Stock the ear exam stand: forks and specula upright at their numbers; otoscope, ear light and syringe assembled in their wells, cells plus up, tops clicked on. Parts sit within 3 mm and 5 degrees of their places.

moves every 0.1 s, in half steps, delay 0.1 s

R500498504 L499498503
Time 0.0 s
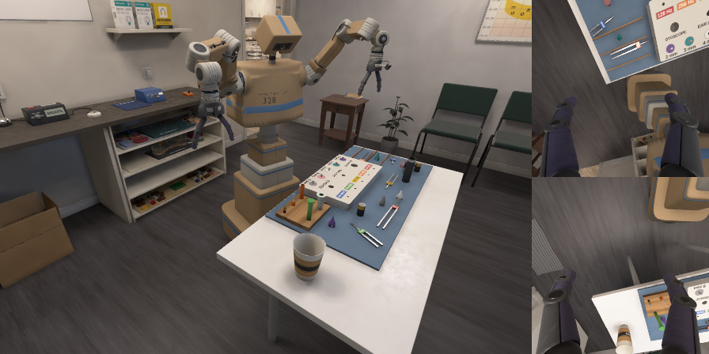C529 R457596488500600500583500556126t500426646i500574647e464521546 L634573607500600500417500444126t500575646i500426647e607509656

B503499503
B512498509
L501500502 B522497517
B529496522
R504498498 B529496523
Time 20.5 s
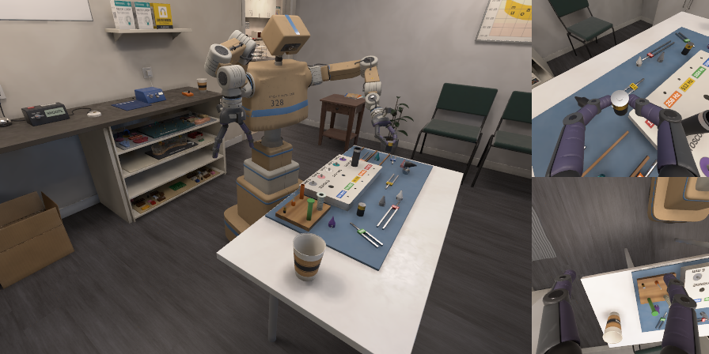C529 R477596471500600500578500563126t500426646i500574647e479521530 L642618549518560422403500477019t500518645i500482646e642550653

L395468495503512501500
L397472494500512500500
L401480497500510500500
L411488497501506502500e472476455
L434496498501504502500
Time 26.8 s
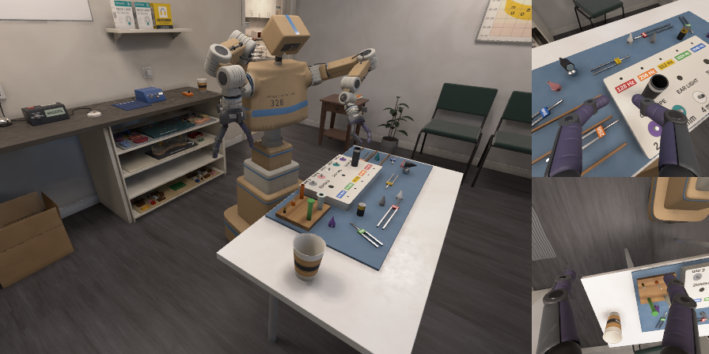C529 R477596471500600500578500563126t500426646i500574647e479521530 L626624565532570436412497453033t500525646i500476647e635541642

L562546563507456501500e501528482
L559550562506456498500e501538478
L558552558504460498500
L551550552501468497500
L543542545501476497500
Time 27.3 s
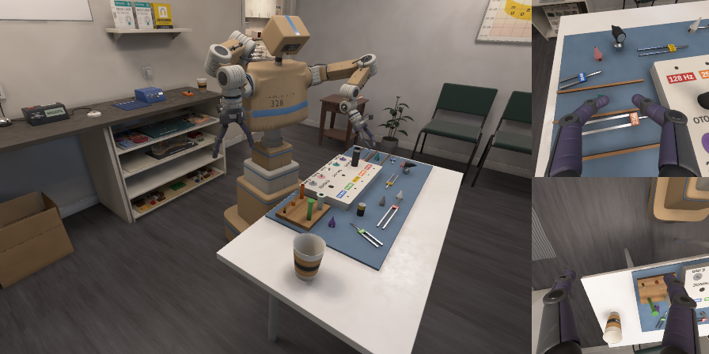C529 R477596471500600500578500563126t500426646i500574647e479521530 L641637581552572453434499425033t500525646i500476647e636550638

L531528532501486497500e516540506
L518516521501494497500e515534515
hold
hold
hold
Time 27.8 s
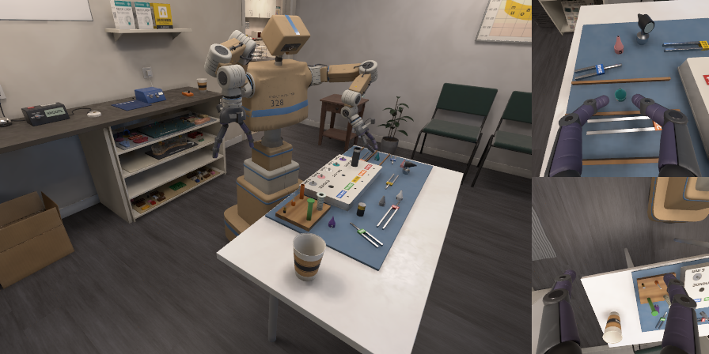C529 R477596471500600500578500563126t500426646i500574647e479521530 L646642585555571457439500421033t500525646i500476647e639555640

hold
hold
L503504501
L506514498
L510526493e509538511
L514534492498500501500e514546518
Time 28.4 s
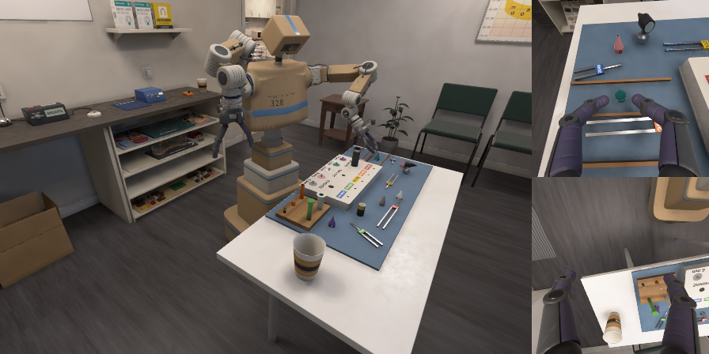C529 R477596471500600500578500563126t500426646i500574647e479521530 L647644584556571457439500421033t500525646i500476647e639559641

L515536494e511540515
L512530493e505526507
L508522494e499518503
L506510498e501510502
L501504502e501506502
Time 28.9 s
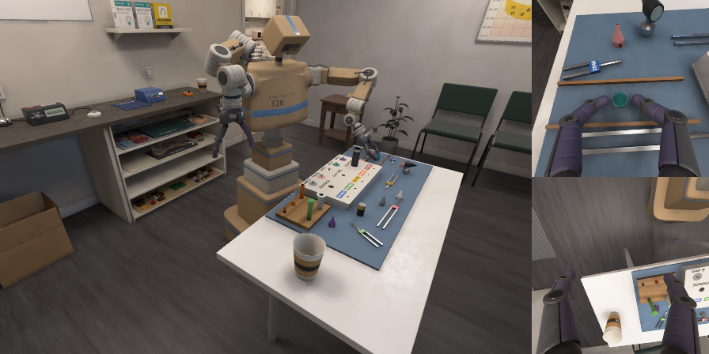C529 R477596471500600500578500563126t500426646i500574647e479521530 L650652582556571457439500421033t500525646i500476647e641565643

Le499504503
hold
Lt500496500i500505500
hold
Lt500496500i500505500
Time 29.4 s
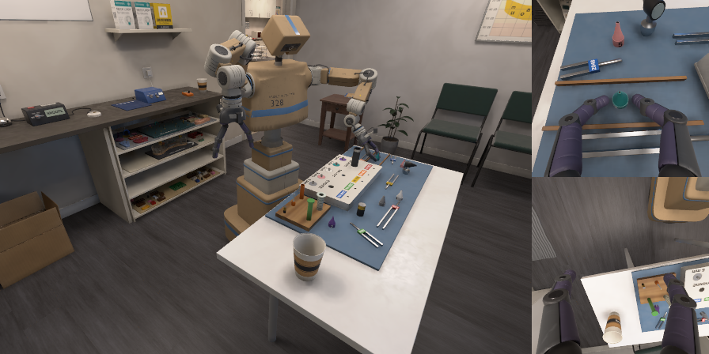C529 R477596471500600500578500563126t500426646i500574647e479521530 L650653582556571457439500421030t500523646i500477647e641566643

Lt500496501i500506500
Lt500496501
Lt500495500i500506499
Lt500494499i500507499
Lt500496498i500505498
